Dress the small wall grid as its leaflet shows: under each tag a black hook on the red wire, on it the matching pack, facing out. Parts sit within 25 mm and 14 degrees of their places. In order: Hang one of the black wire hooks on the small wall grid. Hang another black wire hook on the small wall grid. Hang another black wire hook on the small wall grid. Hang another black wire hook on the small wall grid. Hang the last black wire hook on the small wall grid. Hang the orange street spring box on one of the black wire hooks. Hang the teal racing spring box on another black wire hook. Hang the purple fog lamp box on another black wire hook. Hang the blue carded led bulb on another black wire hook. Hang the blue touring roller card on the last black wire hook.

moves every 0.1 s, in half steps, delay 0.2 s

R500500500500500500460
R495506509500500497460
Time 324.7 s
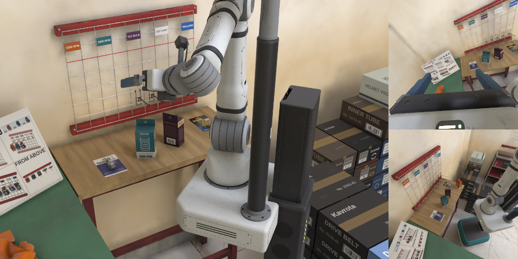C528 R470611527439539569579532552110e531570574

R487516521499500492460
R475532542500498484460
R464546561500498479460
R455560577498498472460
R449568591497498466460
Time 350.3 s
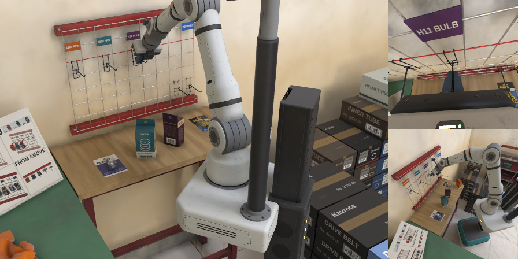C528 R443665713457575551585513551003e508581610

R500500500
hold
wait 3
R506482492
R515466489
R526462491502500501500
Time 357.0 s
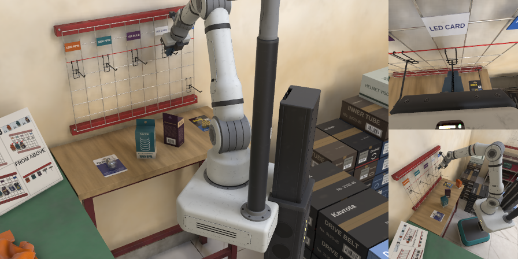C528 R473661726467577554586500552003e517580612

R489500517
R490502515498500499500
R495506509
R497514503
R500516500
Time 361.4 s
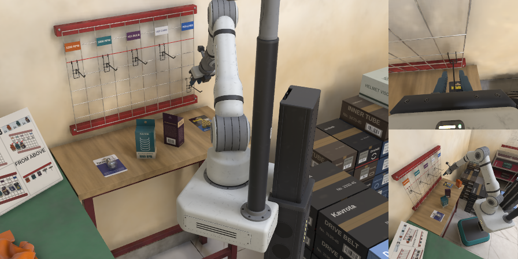C528 R501702743465574557586500552028e526597639

R489546522
R494528513
hold
hold
R500500497501500498472
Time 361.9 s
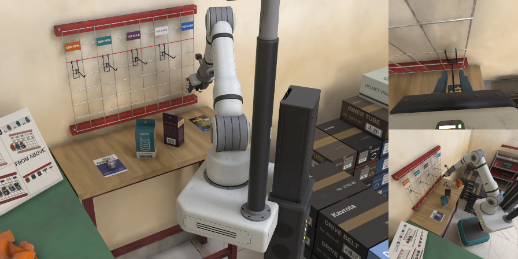C528 R499712747465574557586500552028e525605646

hold
R500500500
hold
hold
hold
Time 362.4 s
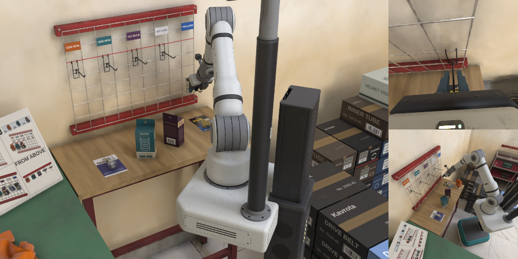C528 R499712747466574558586499552014e524605646

hold
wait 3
R500482500
R501464498
R507452485
R515450473
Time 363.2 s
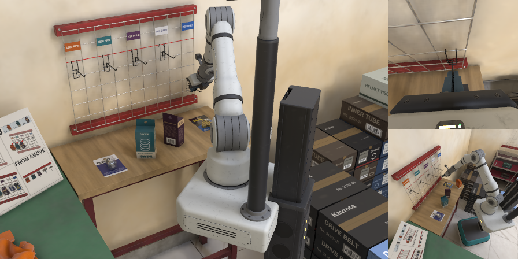C528 R499711747466574557586500551003e524604646

R515436476
R509422484499500502500
R504404493
R500390500497498500500
R499384502497498497500
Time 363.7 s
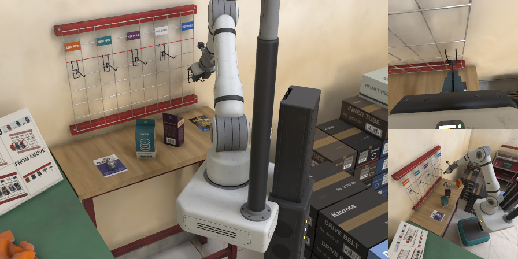C528 R501695742465574558586500552003e526594636

R499390502497500497500
R499408502497502497500
R500430503497502497500
R500456503497500497500
R499476502
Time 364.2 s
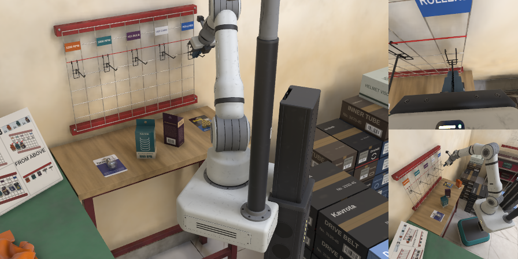C528 R501667742466576556586500552003e527586625

R499490502
hold
R500498500
hold
hold
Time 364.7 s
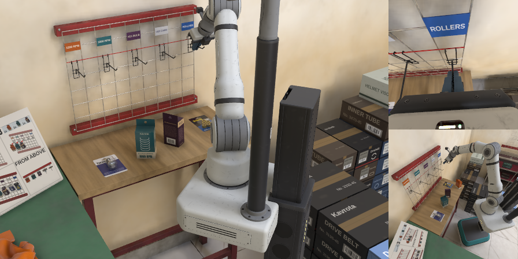C528 R501660742467577555586500552003e526585623

hold
R496500507
R492500512498502499500
R489500517
R490500515498500499500
R494506510
R499516504
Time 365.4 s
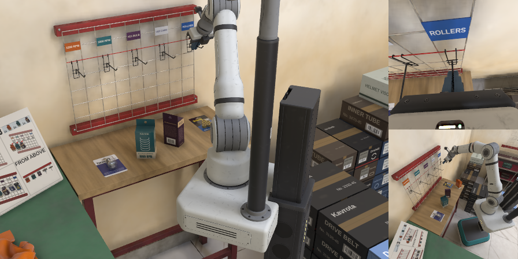C528 R500661745468578554586500551003e526586625

R502516501
R500514500
R500510500
R500508500
hold
